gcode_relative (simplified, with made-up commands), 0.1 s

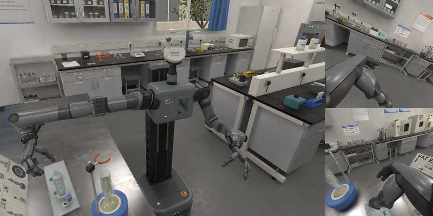R 283 -743 240, 39 56 -73, 82 -57 0, 65, tips 17 6 124, 27 87 125, 6 88 125, -13 40 66. L 561 126 119, 35 -79 -51, -91 -40 -1, 96, tips 17 13 122, 29 -106 123, 6 -107 125, -18 -107 121. Base. Camera 1093 -569 887, -80 39 -46, 42 91 3

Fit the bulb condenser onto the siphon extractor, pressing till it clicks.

T1 G91 G1 X-8.6 Y-1.4 Z-15.0 A-0.1 B0.1 C1.3 S64.7
